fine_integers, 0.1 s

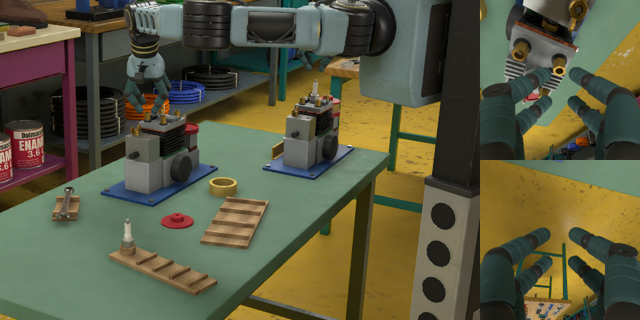R 547 -246 220, 16 -25 -96, 84 54 0, 19, tips 19 -18 131, 19 17 131, -19 17 131, -19 -17 131. L 549 352 194, 19 -21 -96, 75 67 0, 18, tips 19 17 131, 19 -17 131, -19 -17 131, -19 17 131. Base. Camera -837 1414 648, 67 -67 -32, -69 -72 3
54748,-24634,21993,13797,25184,-2127,1869,1860,-1778,13098,1857,1712,13096,-1857,1726,13074,-1857,-1692,13126,54942,35232,19374,11740,26233,-1691,1776,1908,1693,13116,1857,-1703,13107,-1857,-1715,13101,-1857,1716,13114,0,0,0

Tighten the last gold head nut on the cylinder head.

54756,-24648,21984,13797,25187,-2118,1841,1861,-1784,13095,1857,1658,13100,-1857,1736,13069,-1857,-1712,13135,55454,36109,19389,2528,28326,-404,1729,1910,1652,13134,1857,-1712,13102,-1857,-1721,13097,-1857,1680,13129,-5,1,-1
